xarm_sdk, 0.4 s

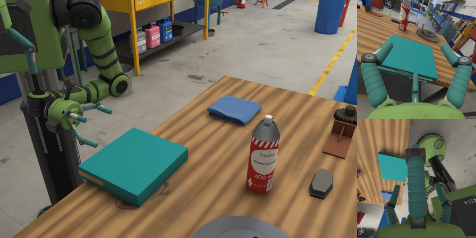R 407 67 322, 0 0 -100, 0 -100 0, 102. L 281 217 108, 65 76 -6, 56 -43 71, 102. Camera 1039 291 566, -84 16 -52, 20 98 -2
right.set_servo_cartesian([406.9, 67.1, 321.6, -180.0, 0.0, 0.1])
right.set_gripper_position(849)
left.set_servo_cartesian([281.0, 217.1, 107.5, 94.5, -44.9, 136.0])
left.set_gripper_position(849)

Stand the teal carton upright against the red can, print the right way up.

right.set_servo_cartesian([407.4, 67.6, 321.3, -179.9, 0.0, 0.1])
left.set_servo_cartesian([244.8, 203.4, 33.6, 90.7, -59.5, 134.6])
left.set_gripper_position(850)
